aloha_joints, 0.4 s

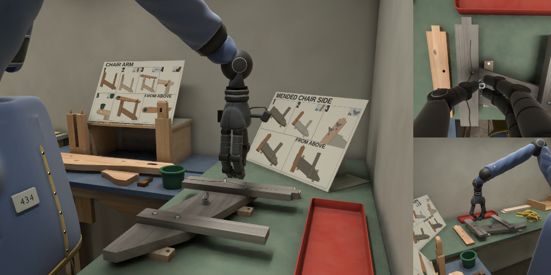R joints 146 5 -123 107 -47 46 -61, 628 124 910, 1 0 -100, -27 -96 0, 5, tips 0 -18 176, 15 10 178, -15 10 178. Torso joints 351. Base. Camera 676 -729 1175, -14 97 -21, 99 14 -1
[2.553, 0.083, -2.142, 1.861, -0.824, 0.802, -1.064, 0.04, 0.000, -0.018, 0.176, 0.015, 0.010, 0.178, -0.015, 0.010, 0.178, 0.351, 0.000, 0.000, 0.000]

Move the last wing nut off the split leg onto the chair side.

[2.538, 0.221, -2.039, 2.022, -0.938, 0.743, -0.298, 0.00, 0.000, -0.012, 0.174, 0.015, 0.007, 0.176, -0.015, 0.005, 0.176, 0.352, 0.000, 0.000, 0.000]
